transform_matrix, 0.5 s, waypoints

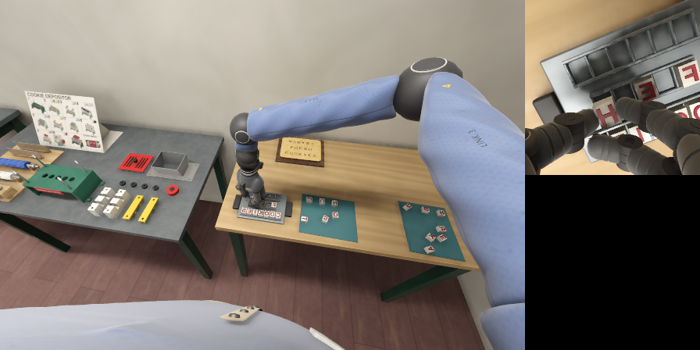R 572 236 59, -1 -2 -100, -26 -97 3, 2, tips 0 -24 177, 15 12 177, -15 -11 160. Base. Camera 130 27 804, 60 22 -77, 34 -94 0
matrix: 0.967 -0.255 -0.011 0.572 -0.255 -0.967 -0.023 0.236 -0.005 0.026 -1.000 0.059; gripper: 0.002; thumb: 0.000 -0.024 0.177; index: 0.015 0.012 0.177; middle: -0.015 -0.011 0.160
base: 0.000 0.000 0.000

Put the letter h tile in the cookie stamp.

matrix: 0.965 -0.263 0.000 0.571 -0.263 -0.964 -0.024 0.237 0.007 0.023 -1.000 0.052; gripper: 0.000; thumb: 0.000 -0.020 0.176; index: 0.015 0.007 0.176
